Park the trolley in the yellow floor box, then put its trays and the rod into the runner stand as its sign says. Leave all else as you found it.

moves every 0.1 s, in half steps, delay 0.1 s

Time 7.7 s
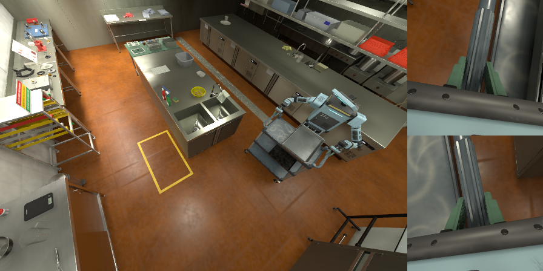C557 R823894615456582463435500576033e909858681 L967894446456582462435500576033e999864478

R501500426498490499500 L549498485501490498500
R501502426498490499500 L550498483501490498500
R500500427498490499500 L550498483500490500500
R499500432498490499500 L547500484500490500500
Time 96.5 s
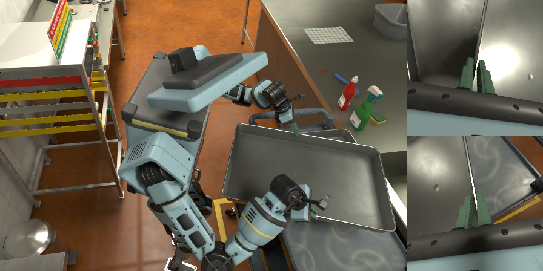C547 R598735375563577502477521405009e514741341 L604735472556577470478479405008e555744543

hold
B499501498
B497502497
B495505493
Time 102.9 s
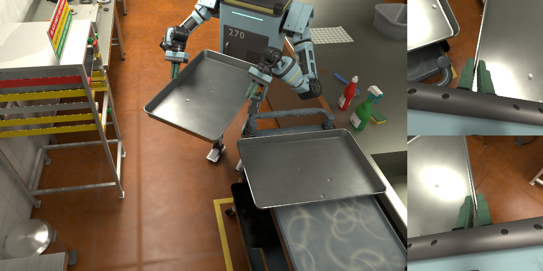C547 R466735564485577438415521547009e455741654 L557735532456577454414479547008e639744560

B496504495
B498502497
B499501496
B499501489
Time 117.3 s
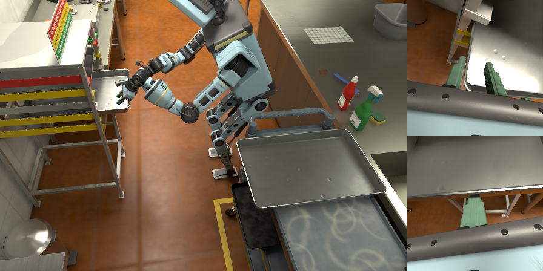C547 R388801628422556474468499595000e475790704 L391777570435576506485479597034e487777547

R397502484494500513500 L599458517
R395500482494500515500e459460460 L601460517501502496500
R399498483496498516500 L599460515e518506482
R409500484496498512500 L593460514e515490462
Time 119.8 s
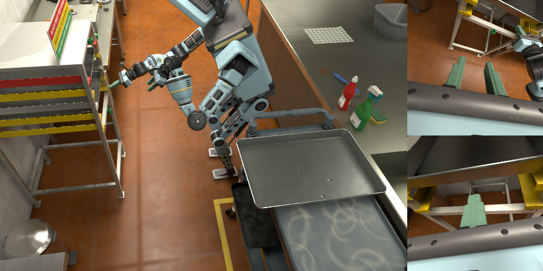C547 R364799626415543471468501595000e465781693 L431760577437577508485478597034e496775531

R568460549498504486503e516516565
R566454553496504483500
R565450557496504481506
R567448559497504479500
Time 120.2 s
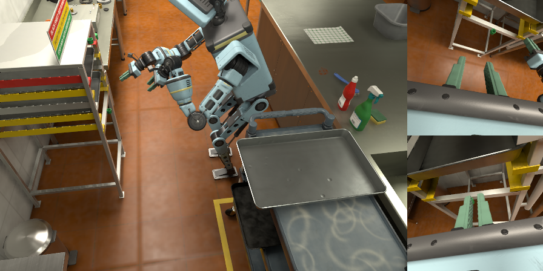C547 R378790637419552472471507595015e469785707 L431760577437577508485478597034e496775531

R567448557499504480505
R565448557499504480500
R565450559497506479504
R567448559497506479500
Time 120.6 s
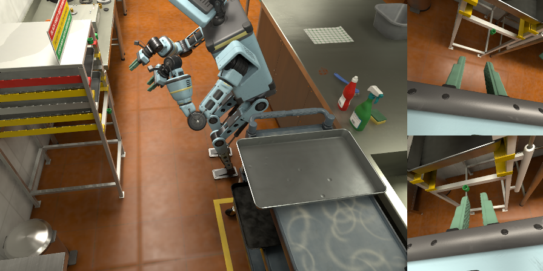C547 R393779649426562473476513596024e470785716 L431760577437577508485478597034e496775531

R569448560497504479505e494484533
R567448559499504480500e490480531
R567448559499504480505e489478525
R567446557497504479500e481462540
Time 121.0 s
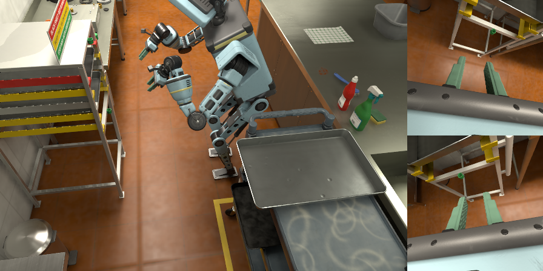C547 R407768662435572474481518597034e470783723 L431760577437577508485478597034e496775531

R554456546498504484500e480456548
R529478526499502490500e488470531
hold
R500500500
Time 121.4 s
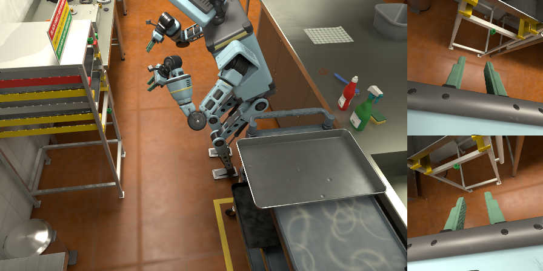C547 R417761669442577474485521597034e467776731 L431760577437577508485478597034e496775531

hold
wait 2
R500498500
hold
hold
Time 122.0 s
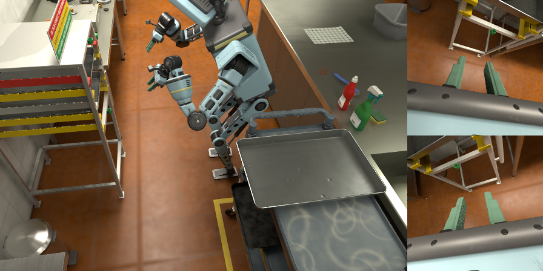C547 R416761669442577474485521597034e467776731 L431760577437577508485479597034e496775531

hold
R500496500 L500496500
R500482500e501486494 L500484500e499488506
R500466500500502502500e505470495 L500466500e503472508
R500452500e507456495 L500450500500500502500e505456507
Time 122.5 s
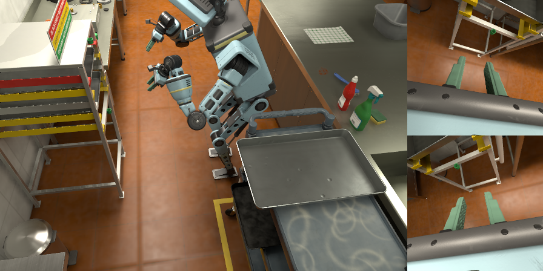C547 R416759669442577474485521597034e466774730 L431759577437577508485479597034e496774532

R500444498500500502500e505448495 L500442500e503448506
R500442500e505446495 L500442500500500502500e505446507
R500450500e510450497 L500450500e512450504
R500452500e514450500 L500452500e514450504
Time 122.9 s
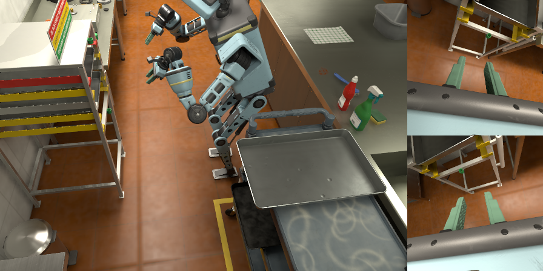C547 R416747669440576474485521597034e467764729 L431746577436576507486479597034e496764533

R502458500500500502500e518452502 L502458500e518452504
R502458500e522452503 L500458500500500502500e520452503
R502462500e522452501 L500462500e524452503
R500462500e522452499 L500462500e524452505
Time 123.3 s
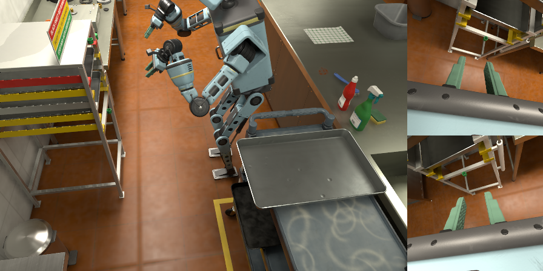C547 R417736669440575474485521597034e471753729 L431736577435576507486478597034e500753534

R500466500500500498500e524452499 L500466500500500498500e523454509
R500478500e531458498 L500478500e529458510
R498494498501500496500e533470498 L500496500501500496500e533470510
R498512498e521490497 L500512500501500496500e521490509
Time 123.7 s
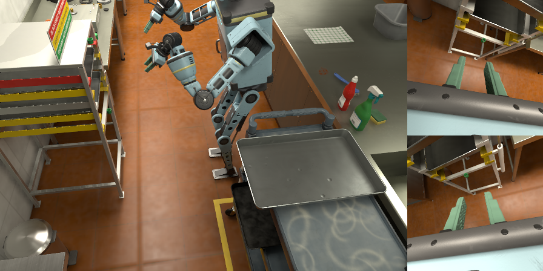C547 R417729669440576474485521597034e476743729 L431729577435576507486479597034e505743536

R500514500501500496500
R500506502500500498500 L500504500500500498500
hold
L500492500
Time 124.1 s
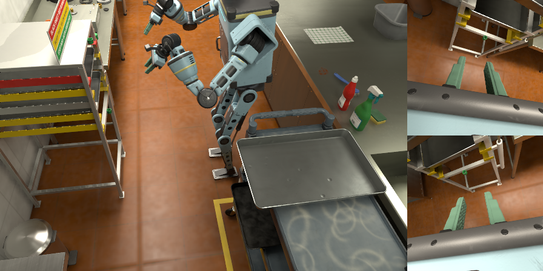C547 R416731669442578475486521597034e479742729 L431731577437578508485479597034e508742537

B500500501
B501500505
B503499512
B505498520
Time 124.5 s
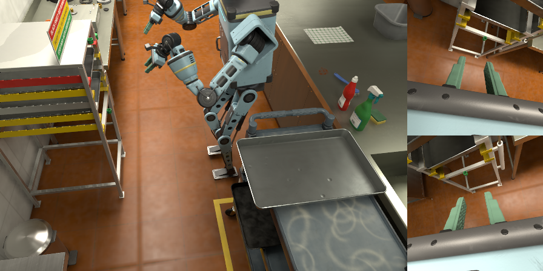C547 R416731669442577474485521597034e478742729 L431731576437577507485479596034e508742537

B507498527
B509498534
R500498498 B511497541
B512497549
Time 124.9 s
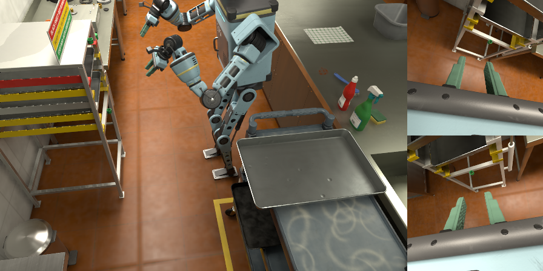C547 R412731659444577470478521595034e469742723 L434730568437577502477479595034e513742534

B514497554
B515496560
B517496565
B518496570
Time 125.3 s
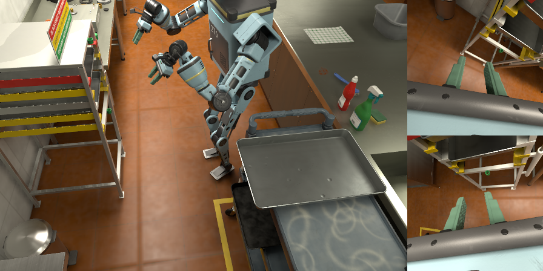C547 R405730636450577461463521590034e451742709 L441730550437577492463478590034e525741530

B519495574
B520495577
B521495580
B521495581
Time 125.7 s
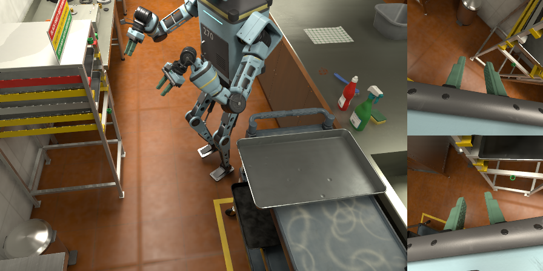C547 R401730605459577451444521580034e430742686 L455730529440577479444478580034e542741527

B521495584
B522496584
B522496584
B522495584
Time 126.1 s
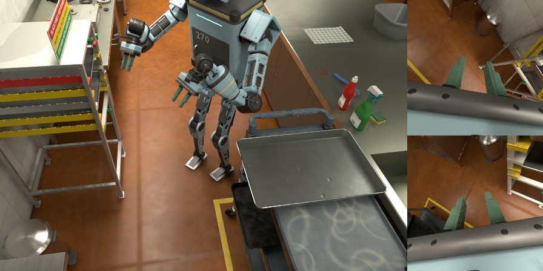C547 R405730569473577443426521564034e413742655 L477730509447577464426478563034e561741529

B520495581
B520495580
B520496577
B519496573
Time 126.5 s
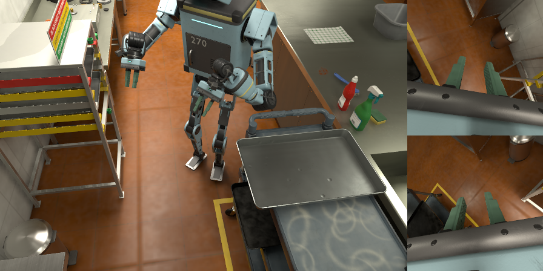C547 R418730535488577438412521543034e405742621 L502730495458577453412478543034e579741535

B518496568
B516496564
B515496559
B514496554
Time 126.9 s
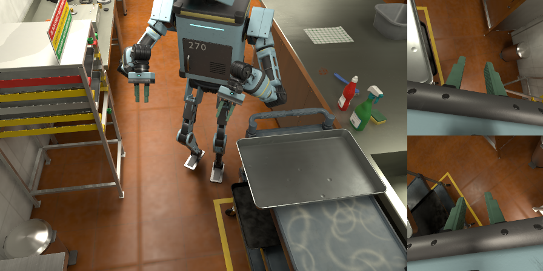C547 R436730510501577437405521524034e404742591 L526730488469577445405478524034e593741544

B512497548
B510497541
B509498534
B507498526
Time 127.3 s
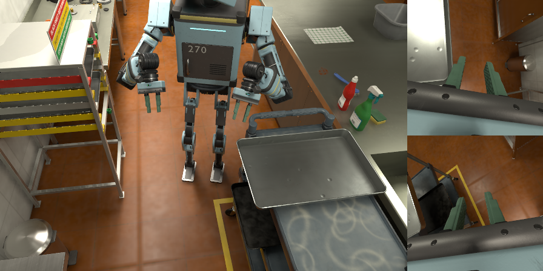C547 R451730495510577438403521510034e408742570 L544730487477577441403478509034e601741551

B505499519
B503499512
hold
B501498503
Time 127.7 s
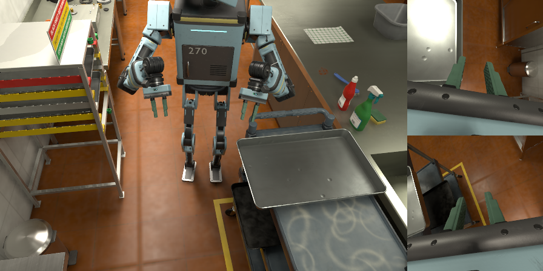C547 R458730489514577438402521504034e410742562 L551730487481577440402478503034e604741555

B503496506
B506493511
B509490515
B512488519
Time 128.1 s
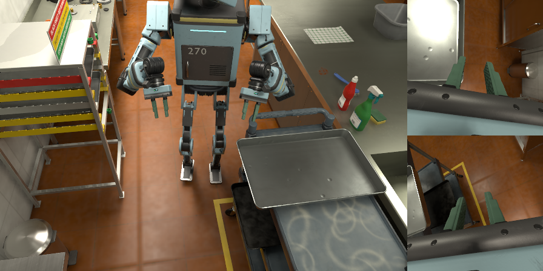C547 R459730488515577438402521502034e410742559 L552730487482577439402478501034e604741555

B515485524
B517483528
B518480531
B521478535
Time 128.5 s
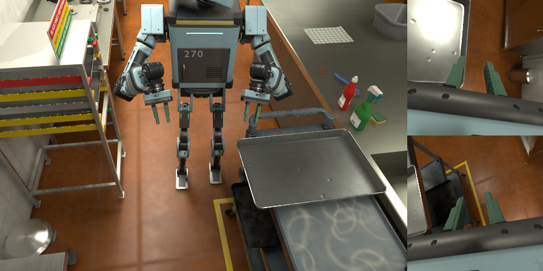C547 R461730478520577440402521495034e408742546 L554730484486577438402478495034e602741556

B523476539
B525474542
B527473545
B529471548
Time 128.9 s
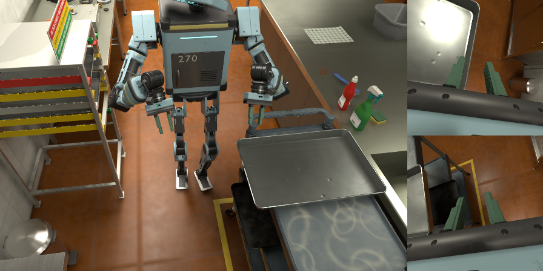C547 R467730464526577442404521484034e406742525 L559730480494577437404478483034e597741558

B531469551
B532467553
B533466555
B535466557
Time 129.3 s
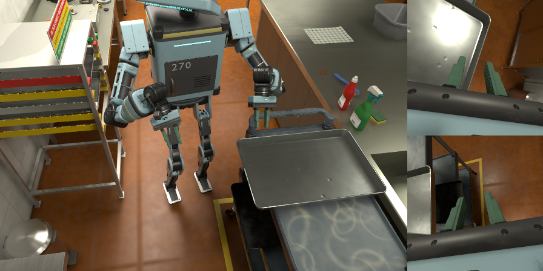C547 R477730446535577447407521470034e408742497 L566730476503577437407478469034e592741558

B536465559
B537464560
B537463561
B538462563
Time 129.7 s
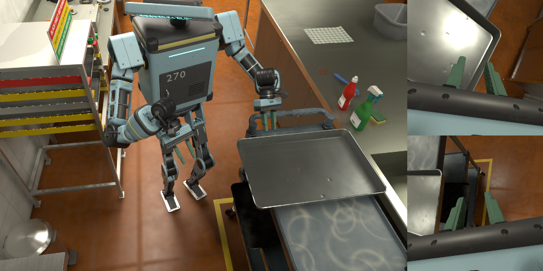C547 R493730428544577454414521454034e415742466 L574730473514577438414478453034e586741559

B538462563
B538462563
B539462563
B538462562
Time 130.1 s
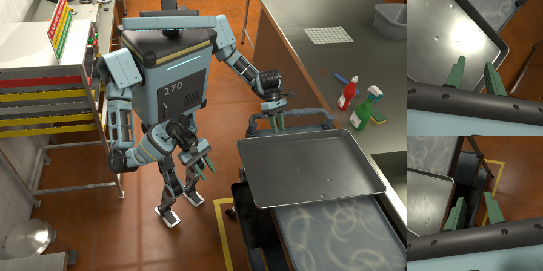C547 R512730411552577463424521438034e429742434 L584730471526577442425478438034e579741557

B538463561
B537464561
B536464559
B535465557
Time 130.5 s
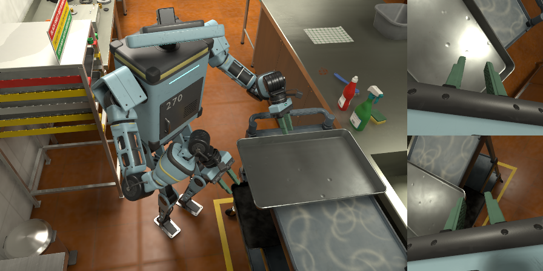C547 R534730399558577473437521425034e448742406 L593730471536577448438479425034e573741555

B533467555
B532468553
B531469551
B529471548
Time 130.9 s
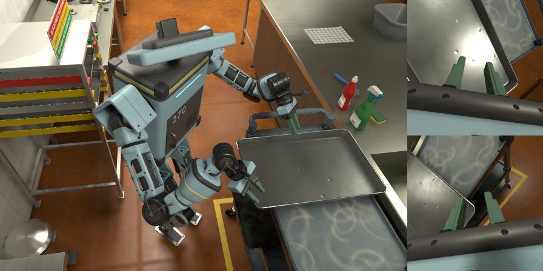C547 R556730391561577484451521416034e470742384 L602730472544577455451478415034e567741552

B527472546
B525474542
B523476539
B521479535
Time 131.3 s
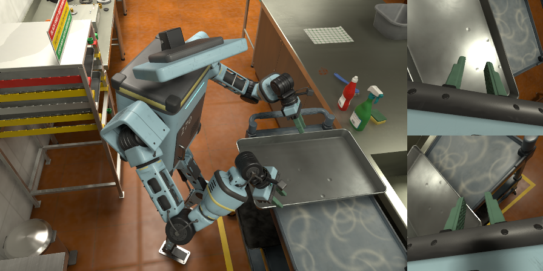C547 R575730388563577492463521410034e490742368 L609730475550577461463478409034e563741548

B519480531
B516483527
B513485524
B511488520
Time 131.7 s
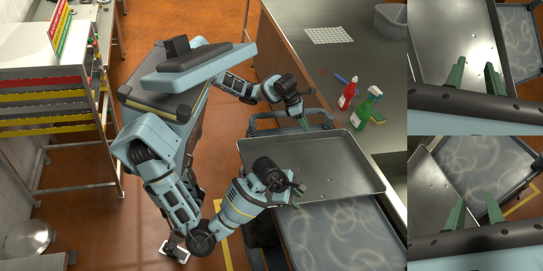C547 R588730387563577498472521406034e506742360 L614730477554577466472479406034e561741546

B509490515
B507493510
B504496506
B501498504
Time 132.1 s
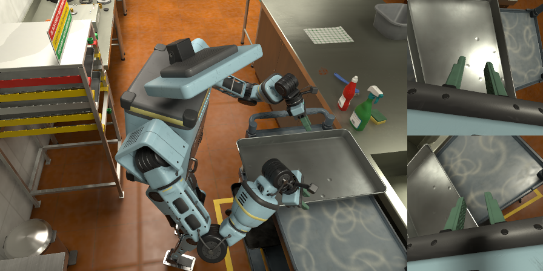C547 R594730387563577502476521405034e514742356 L616730478555577469477479405034e560741544

B499496511
B499490525
B499483541
B499477555
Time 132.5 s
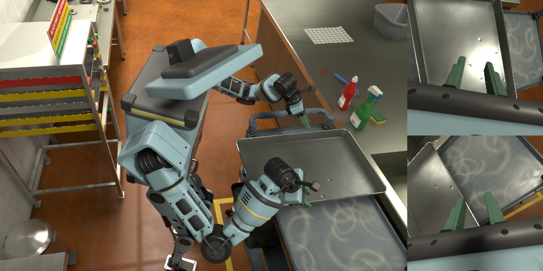C547 R596730390563577504480521404034e517742355 L615730482557577471481478404034e556741545

B499473564
B499471568
B499472568
B499474563
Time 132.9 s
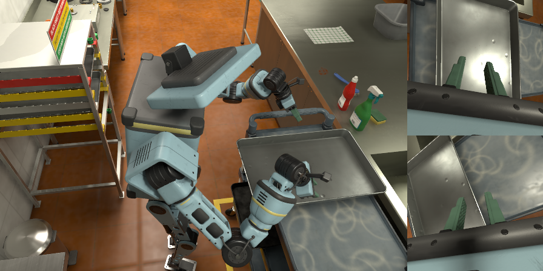C547 R605730401562577515498521402034e534742353 L606730495561577482498478402034e538741547

B499479552
B499484538
B500491523
hold
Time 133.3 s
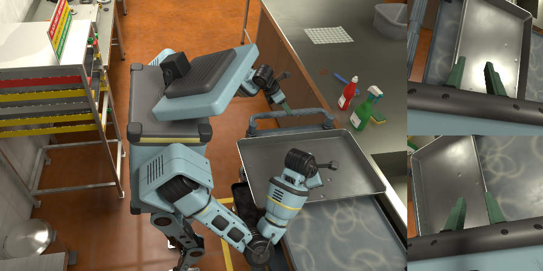C547 R611730413558577525514521403034e549742354 L597730505563577492514479403034e521741546

hold
hold
hold
hold
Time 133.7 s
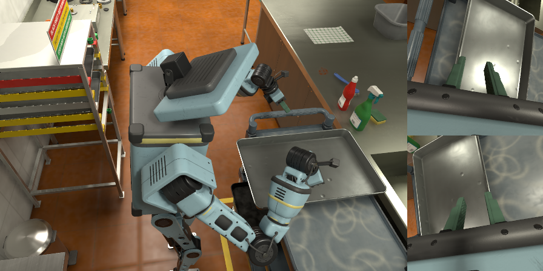C547 R612730415558577526515521403034e550742354 L597730507563577493516478404034e520741546

hold
hold
R527536506 L511536506
R555570509 L523572509
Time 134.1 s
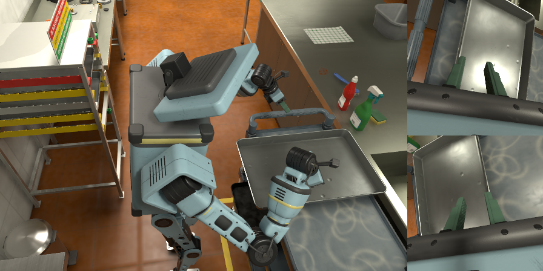C547 R612730414558577526515521403034e550742354 L597730506563577493515479404034e520741546

R567588513 L528590514
R567582513500498498500 L529582512
R567584513 L527584512500498498500
R565582513 L527584512
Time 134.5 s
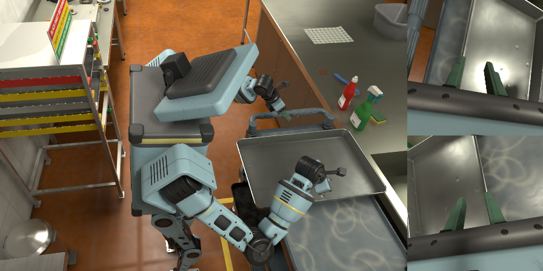C547 R625747416558577526515521403034e548745356 L602747509563577493516479404034e513748546

R559580510 L525582511
R553578511 L521580509502500500500
R535570507 L513570506
R516558504 L506556503
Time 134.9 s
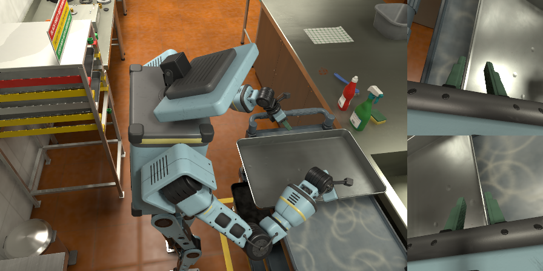C547 R638764419558577526516521404034e548747361 L608765511563577494516479404034e508752544

R504534501 L500532500
R502512500 L500510500
hold
hold
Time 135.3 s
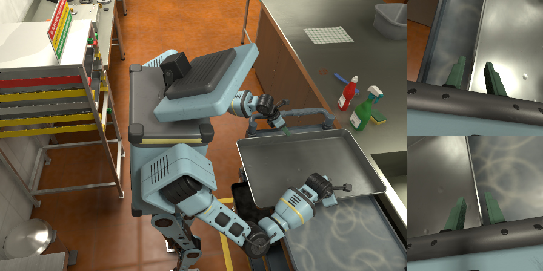C547 R640772419558577526516521404034e546749363 L608773511563577494516479403034e506754543

hold
hold
R498510500 L500510500
R498520502 L500520498
R498526502 L498526498
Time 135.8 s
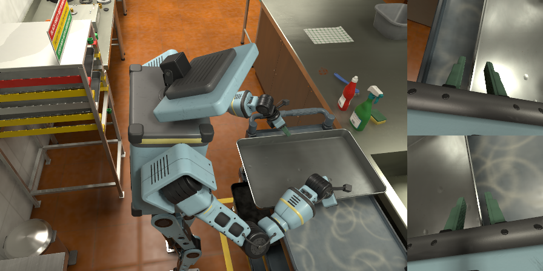C547 R640774419558577526516521404034e546749363 L608774511563577494516479404034e506754543

R500522502 L500522498
R498514502 L500514498
hold
L500500500
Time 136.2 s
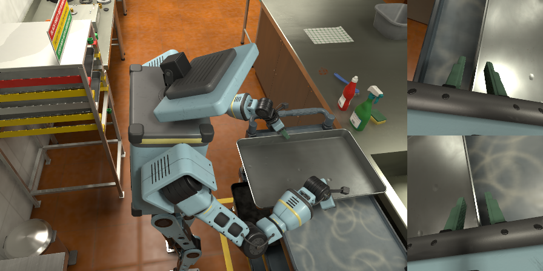C547 R639778419558577526516521404034e545751363 L608778511563577494516479404034e505756542

R500500500500500500466 L500500500500500500466
hold
hold
hold
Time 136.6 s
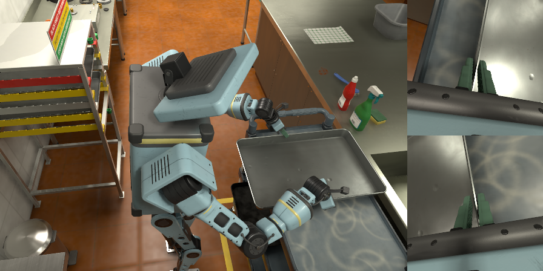C547 R639778419558577526516521404009e545751363 L608778511563577494516479404008e505756542

hold
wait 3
R500472500 L500472500
R500446500 L500446500
R502426500500498498500 L502428502
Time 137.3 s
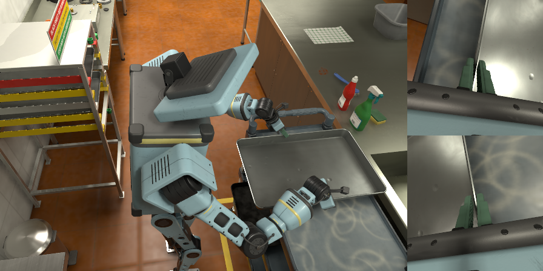C547 R639777419558578526516521403009e545751363 L608777511563578494516479403008e505756542

R496430499 L496430501
R484432496 L486432498e514480516
R471434492 L472432496
R451434487 L453434492
